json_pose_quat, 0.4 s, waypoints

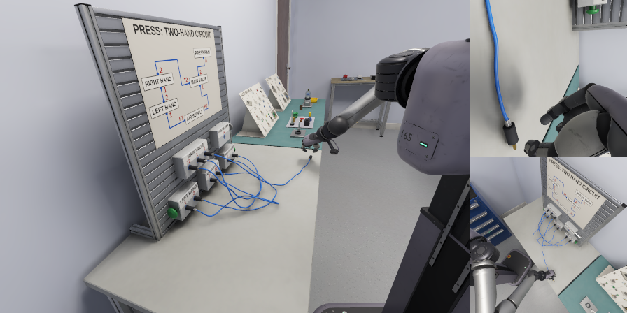R 157 -515 49, -20 -53 -83, 94 -35 0, 13, tips 13 21 104, 13 58 105, 6 37 62, -8 34 55. Base. Camera 437 380 479, 6 -90 -44, -100 -3 -8
{"arm": {"position": [0.157, -0.515, 0.049], "rotation": [0.169, 0.784, 0.546, -0.243], "gripper": 0.013, "thumb": [0.013, 0.021, 0.104], "index": [0.013, 0.058, 0.105], "middle": [0.006, 0.037, 0.062], "ring": [-0.008, 0.034, 0.055]}, "base": [0.000, 0.000, 0.000]}

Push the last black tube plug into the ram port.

{"arm": {"position": [0.157, -0.510, 0.040], "rotation": [0.164, 0.793, 0.533, -0.245], "thumb": [0.013, 0.021, 0.105], "index": [0.013, 0.057, 0.105], "middle": [0.005, 0.036, 0.062], "ring": [-0.008, 0.033, 0.055]}}
